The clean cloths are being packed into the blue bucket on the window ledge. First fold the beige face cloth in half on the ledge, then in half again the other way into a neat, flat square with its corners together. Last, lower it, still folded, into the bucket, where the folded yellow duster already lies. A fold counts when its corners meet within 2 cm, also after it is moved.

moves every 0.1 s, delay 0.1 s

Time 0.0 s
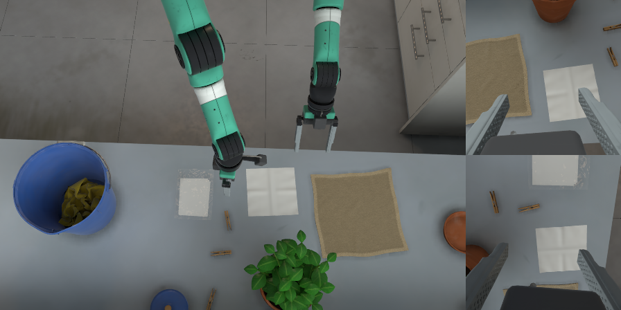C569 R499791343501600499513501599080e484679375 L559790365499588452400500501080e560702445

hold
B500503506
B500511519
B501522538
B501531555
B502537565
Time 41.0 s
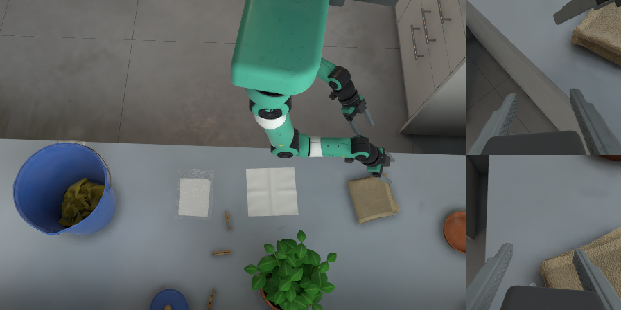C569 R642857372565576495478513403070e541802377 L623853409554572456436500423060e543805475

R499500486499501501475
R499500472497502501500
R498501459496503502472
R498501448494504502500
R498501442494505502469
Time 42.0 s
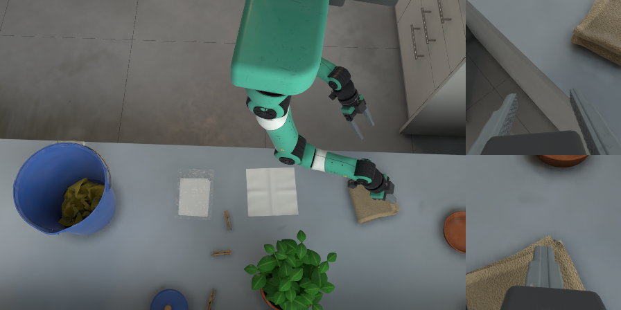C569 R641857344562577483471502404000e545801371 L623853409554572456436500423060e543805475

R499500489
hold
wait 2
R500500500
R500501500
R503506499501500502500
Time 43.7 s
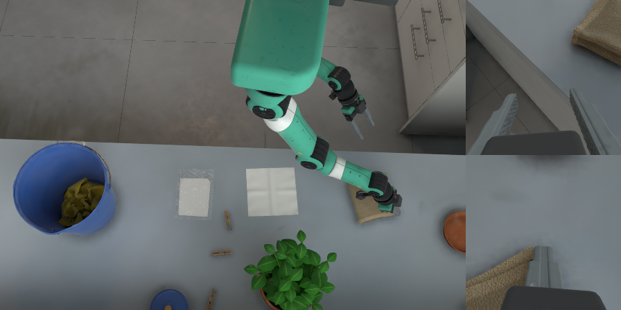C569 R648868337555582482469500405000e560794365 L623853409554572456436500423060e543805475

hold
R501498500
R500494501
R499487501500499500500
R496482501501498499517
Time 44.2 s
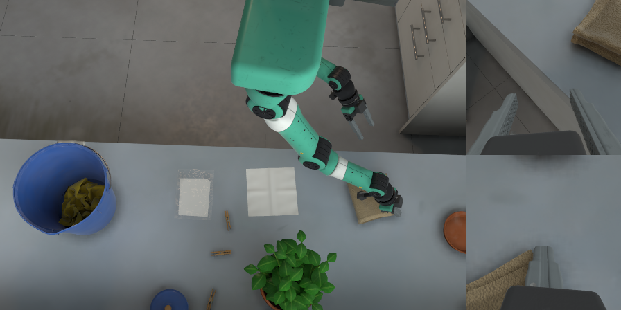C569 R649868336555582482468500405000e562793365 L624853409554572456436500423060e543805475

R490480502501496497500
R484480503502495495533
R478484504503493493500
R475487504503491492525
R474491505503490491500
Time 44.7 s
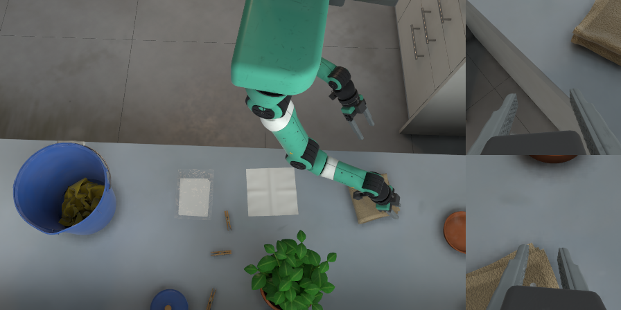C569 R644862337559579487474504404040e553798366 L623853409554572456436500423060e543805475

R473493505503489491517
R473494505503490491500
R474495505503490491506
R479495504503492493500
R485497503502494494500
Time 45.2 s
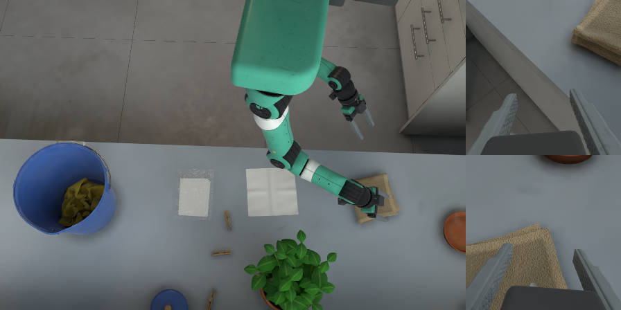C569 R634859339569572498487510401070e540802368 L623853409554572456436500423060e543805475

R491498502
hold
hold
hold
hold
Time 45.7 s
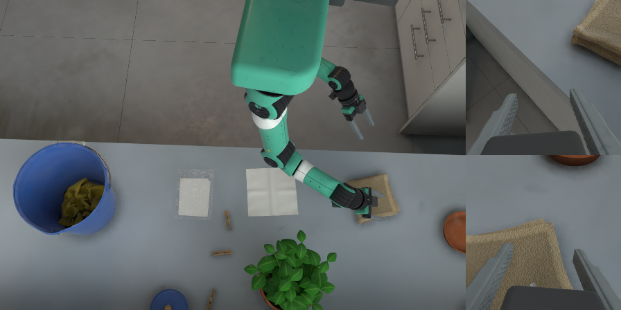C569 R631858340572570502492511401070e536803370 L623853409554572456436500423060e543805475

R503504500501500502500
R505508499501500504500
R510516498502500507500
R513522497502500510500
R513523497502499510500
R511521498502499509500
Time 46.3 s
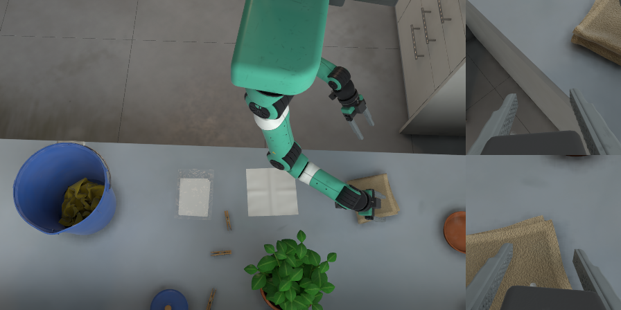C569 R634863339567574504491513401070e540802367 L623853409554572456436500423060e543805475

R507518499501500507500
R505516499501500506500
R504515499
R504513499501500504500
R503511499
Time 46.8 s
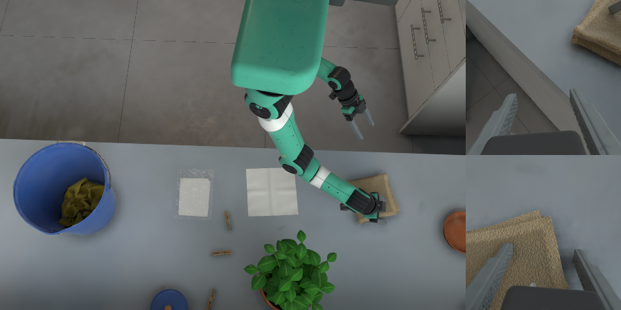C569 R636870339560580505491514401070e549799363 L623853409554572456436500423060e543805475

R502508499500500503500
hold
hold
hold
hold
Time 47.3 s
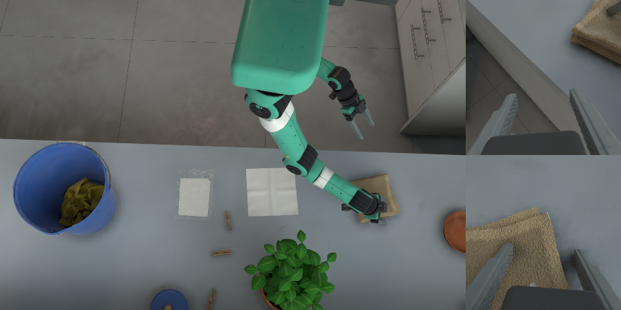C569 R637871338558581505490513401069e552797362 L623853409554572456436500423060e543805475

R501505500501500500500
R501505501501500500495
R501505502502499500500
R501505503502499500488
R502504507503498500500
R502504509503498500490
R502504511504497499500
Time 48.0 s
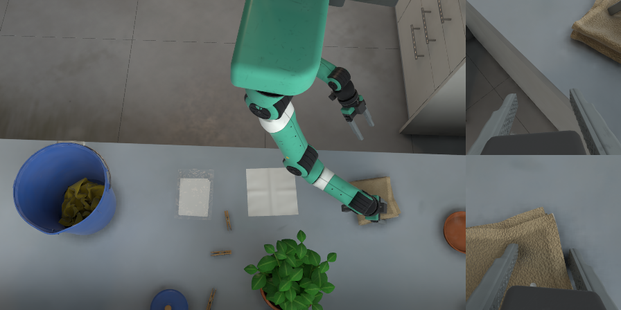C569 R637871338558581506490514401058e552797362 L623853409554572456436500423060e543805475

R502503509504496499490
R501504510505496499490
R500503508505496500494
R500504509506496500500
R500504508507495500491
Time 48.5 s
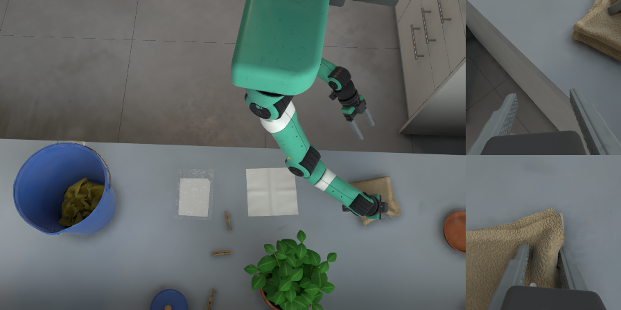C569 R638871341559580513494520402032e553796360 L624853409554572456436500423060e543805475

R500504509508494499500
R499504508508494499492
R499504509508494499500
R499504509507494499494
R499504509507494499500
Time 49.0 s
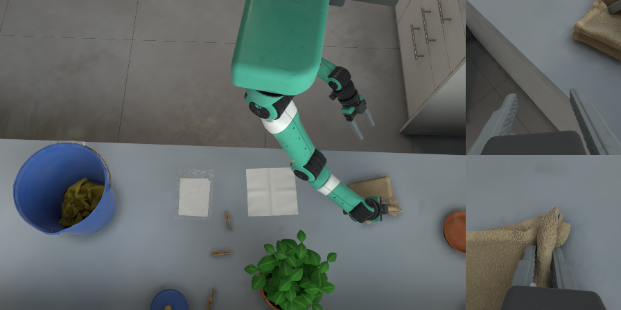C569 R639871343559577524501529404017e557793356 L624853409554572456436500423060e543805475

R498503509506495499493
R498502507504497500493
R497502506502498501494
R497502505501499501494
R497501504500500501495
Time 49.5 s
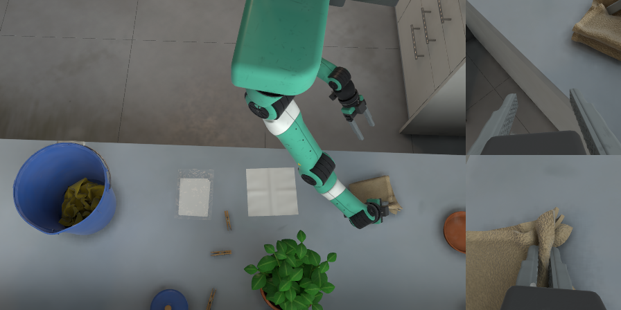C569 R639871345559574533507536407010e561789351 L624853409554572456436500423060e543805475

R498500503499501500500
R498498504496502498500
R498493505493504496500
R497488506489507495500
R497484506487509496500
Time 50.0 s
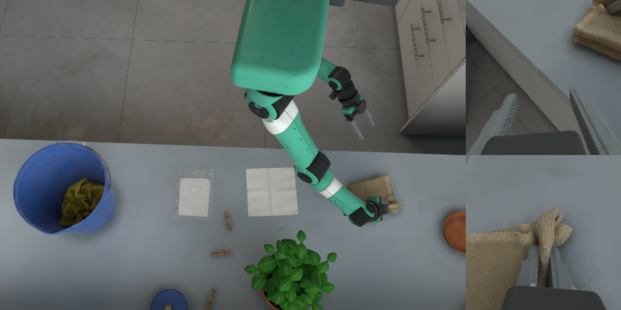C569 R639870345560574530506533406010e558793355 L624853409554572456436500423060e543805475

R498482506485511497500
R499481506485513499500
R499481506484514500500
R499482506485514501500
R499483505486513502500
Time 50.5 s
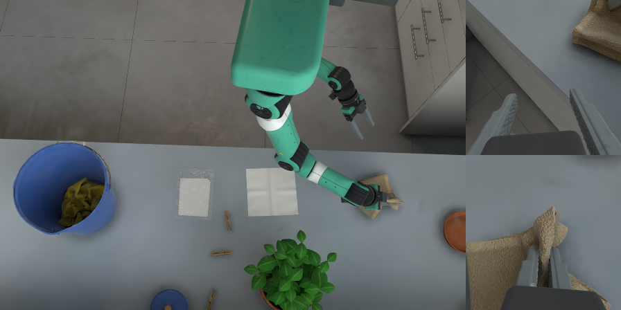C569 R638864348565576508494516401010e545801367 L623853409554572456436500423060e543805475

R500486504488511502500
R500489502491508501500
R500494501494505501500
hold
R500499500498502500500
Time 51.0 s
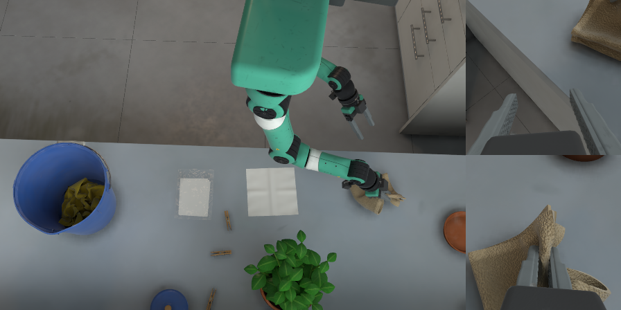C569 R638859349563577489481501402010e541802373 L624853409554572456436500423060e543805475

hold
hold
hold
hold
R500499500 L500499500
R500494500e500494500 L500494500e500494500
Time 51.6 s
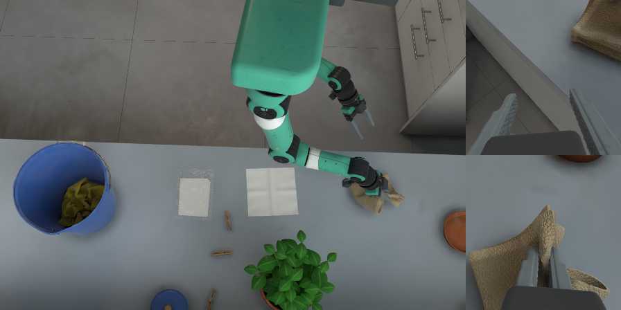C569 R638859349563577487480500402010e541802373 L623853409554572456436500423060e543805475

R500486500e500485500 L500486500e500486500
R500477499e500477500 L500477500e500477500
R500471499e500472500 L500471500e500472500
R500471499e501470500 L500471500e500470500
R500477500e501475500 L500477500e500475500
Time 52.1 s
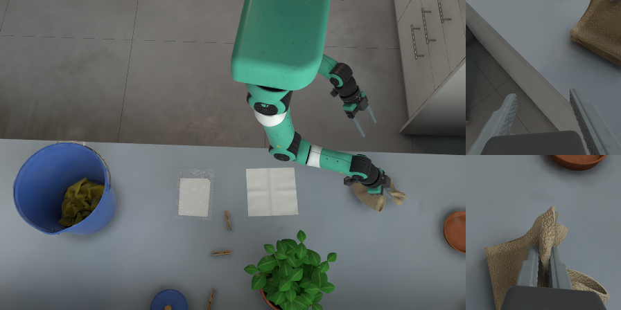C569 R638852349563577487480500402010e541797373 L623847409554572456436500423060e543800475

hold
hold
hold
hold
hold
hold
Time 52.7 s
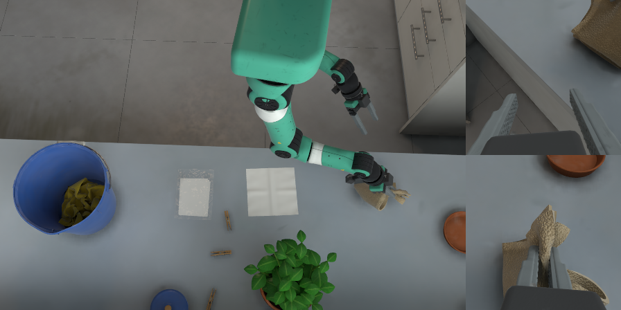C569 R638848350563577487480500402010e541791373 L623842409554572456436500423060e543793475

R500499499 L500499500
R500496499e500496500 L500496500e500496500
R500490499e500491500 L500491500e500491500
R500483500e500484500 L500484500e500484500
R500477500e500477500 L500477500e500477500
R499471500e500473500 L500470500e500473500
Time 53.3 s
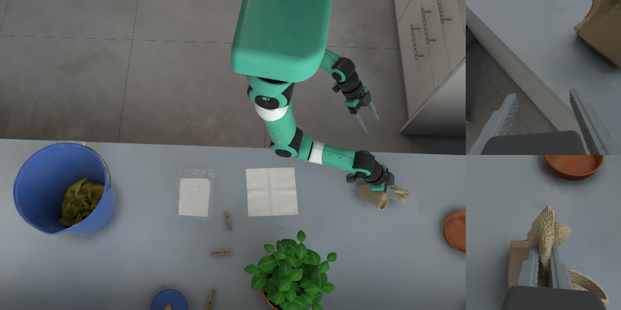C569 R638845349563577487480500402010e541789373 L623839409554572456436500423060e543791475

R499465500e500470500 L500464500e500470500
R499464500e500469500 L500463500e500469500
R500465500e500469500 L500465500e500469500
R500467499e501469500 L500468500e500469500
R500468499e501469500 L500469500e500469500
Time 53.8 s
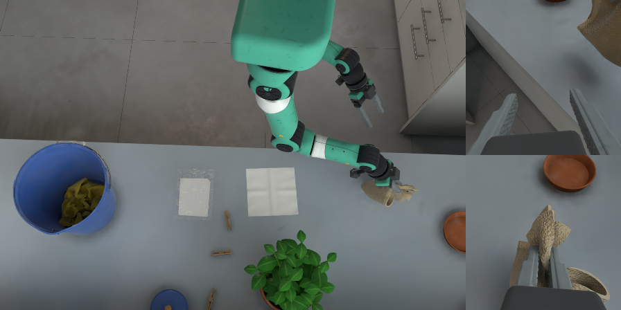C569 R638832350563577487480500402010e541779373 L623827409554572456436500423060e543781475

R500468499e501469500 L500469500e500469500
R500470500e501469500 L500470500e500469500
R500470500e501469500 L500470500e500469500
R500469500e500469500 L500469500e500469500
R500470500e501469500 L500470500e500469500
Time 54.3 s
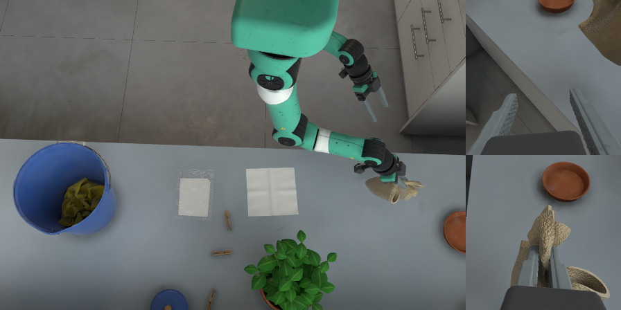C569 R638821349563577487480500402010e541767373 L623815409554572456436500423060e543769475

R500470500e500469500 L500470500e500469500
R500470500e501469500 L500470500e500469500
R500468500e500469500 L500469500e500469500
R500469499e500469500 L500469500e500469500
R500469499e500469500 L500469500e500469500
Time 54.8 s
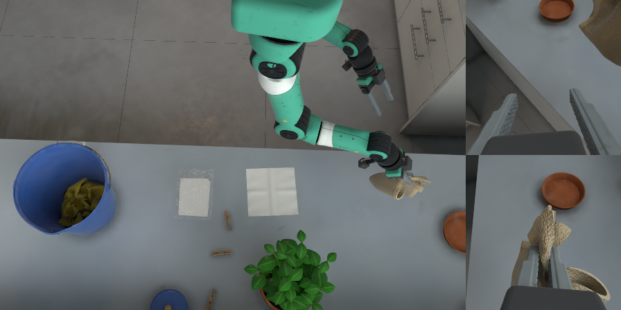C569 R638809350563577487480500402010e541756373 L623804409554572456436500423060e543758475

R500470499e500469500 L500469500e500469500
R500469500e500469500 L500469500e500469500
R500470500e501469500 L500470500e500469500
R500473500e501469500 L500473500e500469500
R500478500e501471500 L500478500e500472500
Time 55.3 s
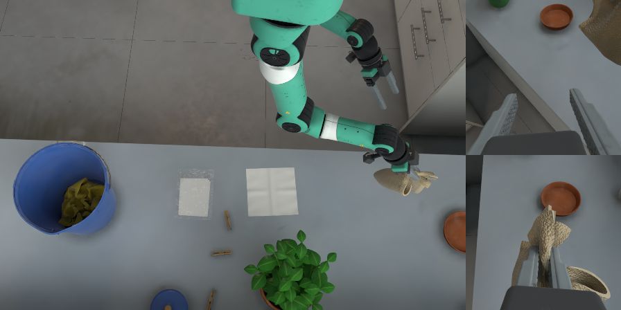C569 R638798349563577487480500402010e541744373 L623792409554572456436500423060e543746475

R500484500e501479500 L500485499e500479500
hold
L500496500
L500498500
hold
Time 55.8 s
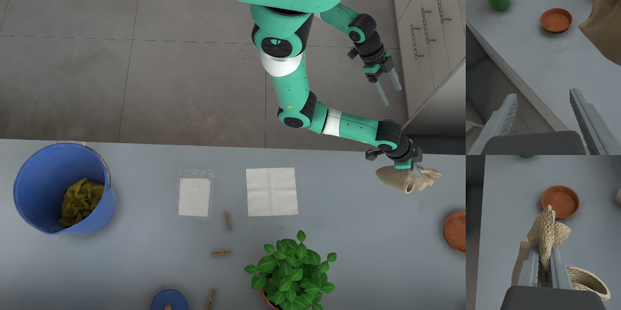C569 R638793350563577487480500402010e541737373 L623788409554572456436500423060e543739475

hold
hold
R494497496499502499500
R487493493499503498500
R475486486499506496500
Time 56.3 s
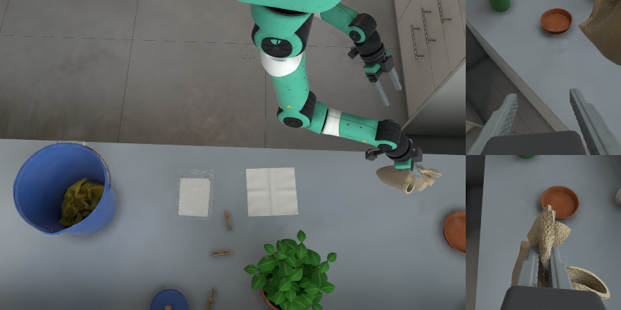C569 R637793349563576487479500402010e541737373 L624788409554572456436500423060e543739475

R464480481498508494500
R454475478497511492500
R447472477497512492500
R444469478497513492500
R442468479497513492500
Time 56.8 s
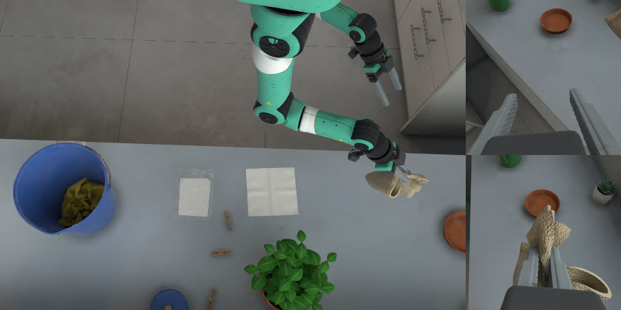C569 R623785342567571478469500405010e527739376 L623788409554572456436500423060e543739475

R442467482496513493500
R441467485496514494500
R441467488497514495500
R440467491497514495500
R440467494497514495500
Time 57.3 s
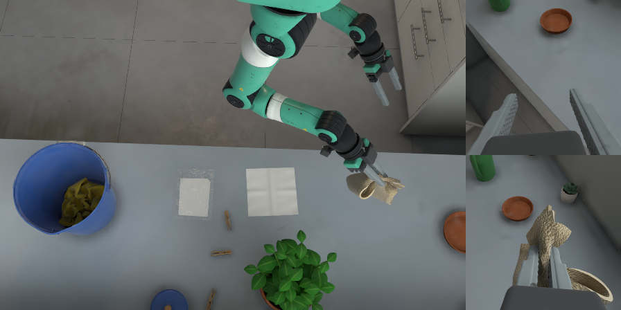C569 R601773336568564465454500411010e507737386 L623788409554572456436500423060e543739475

R440466497497514495500
R442466500497514495500
R445468502496513495500
R455473503496511496500
R466480502497509497500
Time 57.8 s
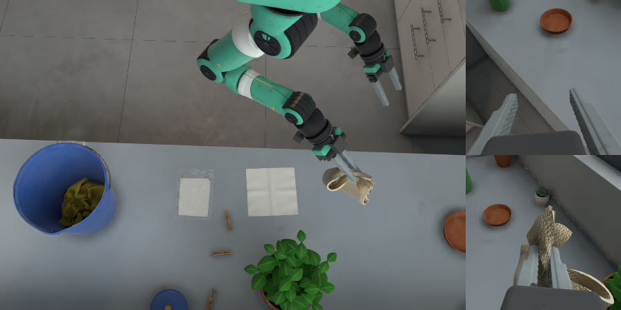C569 R580761336565558451440500420010e492728400 L623788409554572456436500423060e543739475

R479487501
hold
hold
hold
hold
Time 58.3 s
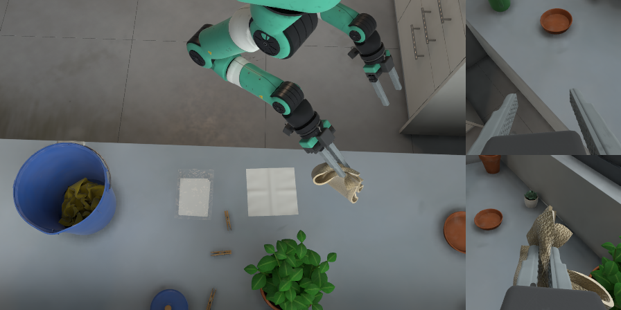C569 R573757337563556446436500423010e485722407 L623788409554572456436500423060e543739475

hold
hold
R499500499
R499500498
hold
hold
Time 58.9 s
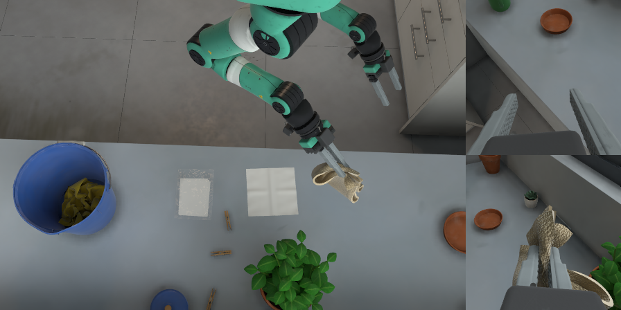C569 R573757337563556446436500423010e486722407 L623788409554572456436500423060e543739475

hold
R499500499
hold
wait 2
B498500499
R499500499 B488501495
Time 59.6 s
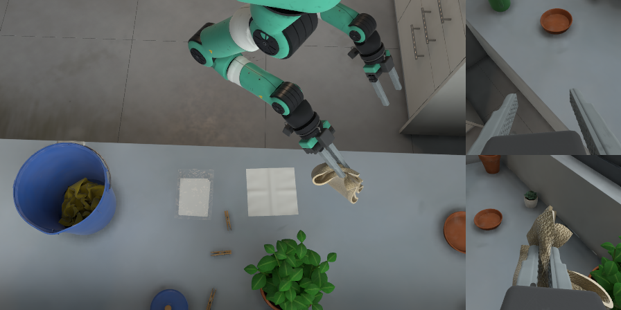C569 R573757336563556446436500423010e486722408 L623788409554572456436500423060e543739475

B472501490
B456502484
B445503480
B440504477
B440504478
